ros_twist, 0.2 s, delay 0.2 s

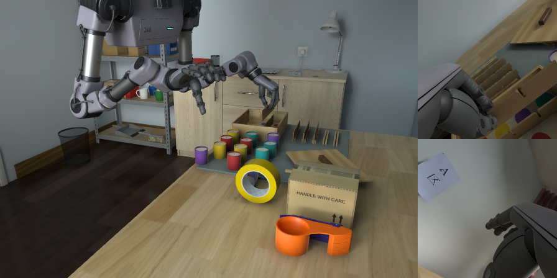R 475 -244 295, 80 -29 -53, 53 -7 84, 96, tips 15 -12 123, 26 105 124, 5 106 125, -16 106 122, -40 102 103. L 394 315 124, 7 2 -100, -98 -16 -7, 0, tips 15 -41 124, 21 -53 126, 5 -52 125, -12 -42 56, -28 -39 51. Base. Camera 979 -981 496, -54 77 -35, 82 57 -2

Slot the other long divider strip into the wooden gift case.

right_twist: {linear: {x: 0.000, y: 0.000, z: 0.000}, angular: {x: 0.00, y: 0.00, z: 0.00}}
right_gripper: {position: 0.096}
right_thumb: {thumb_x: 0.000, thumb_y: 0.000, thumb_z: 0.000}
right_index: {index_x: 0.000, index_y: 0.000, index_z: 0.000}
right_middle: {middle_x: 0.000, middle_y: 0.000, middle_z: 0.000}
right_ring: {ring_x: 0.000, ring_y: 0.000, ring_z: 0.000}
right_little: {little_x: 0.000, little_y: 0.000, little_z: 0.000}
left_twist: {linear: {x: -0.069, y: -0.014, z: -0.018}, angular: {x: 0.00, y: 0.00, z: 0.00}}
left_gripper: {position: 0.000}
left_thumb: {thumb_x: 0.000, thumb_y: 0.000, thumb_z: 0.000}
left_index: {index_x: 0.000, index_y: 0.000, index_z: 0.000}
left_middle: {middle_x: 0.000, middle_y: 0.000, middle_z: 0.000}
left_ring: {ring_x: 0.000, ring_y: 0.000, ring_z: 0.000}
left_little: {little_x: 0.000, little_y: 0.000, little_z: 0.000}
cmd_vel: {linear: {x: 0.000, y: 0.000}, angular: {z: 0.00}}
